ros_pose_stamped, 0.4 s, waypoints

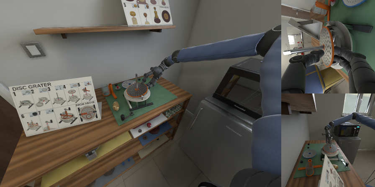R 772 -182 144, -29 80 -53, 19 -49 -85, 26, tips 0 -23 176, 15 23 178, -15 26 178. Base. Camera 141 -23 545, 78 -15 -61, -20 -98 0
pose: {position: {x: 0.7724, y: -0.1820, z: 0.1444}, orientation: {x: -0.860, y: -0.154, z: 0.083, w: 0.479}}
gripper: {position: 0.0256}
thumb: {thumb_x: 0.0000, thumb_y: -0.0235, thumb_z: 0.1764}
index: {index_x: 0.0152, index_y: 0.0230, index_z: 0.1785}
middle: {middle_x: -0.0152, middle_y: 0.0263, middle_z: 0.1783}
base: {forward: 0.0000, left: 0.0000, turn_left: 0.000}

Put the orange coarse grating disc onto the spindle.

pose: {position: {x: 0.7757, y: -0.1900, z: 0.1394}, orientation: {x: -0.897, y: -0.162, z: 0.070, w: 0.405}}
gripper: {position: 0.0247}
thumb: {thumb_x: 0.0000, thumb_y: -0.0240, thumb_z: 0.1766}
index: {index_x: 0.0152, index_y: 0.0235, index_z: 0.1780}
middle: {middle_x: -0.0152, middle_y: 0.0233, middle_z: 0.1781}
base: {forward: 0.0000, left: -0.0001, turn_left: -0.001}
